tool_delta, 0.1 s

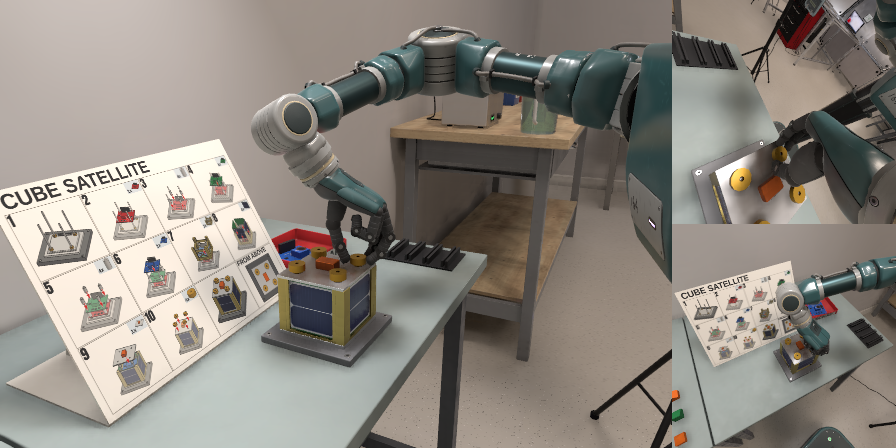R 29 296 759, -1 100 -2, 99 1 14, 22, tips 16 29 124, 23 65 125, 5 66 125, -10 41 57, -22 40 52. Base. Camera 420, 0 31 95, 100 1 0

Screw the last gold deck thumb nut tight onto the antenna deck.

R500500501499501478496t499500500i501496500m501495500r500499509l501499507 B500500500
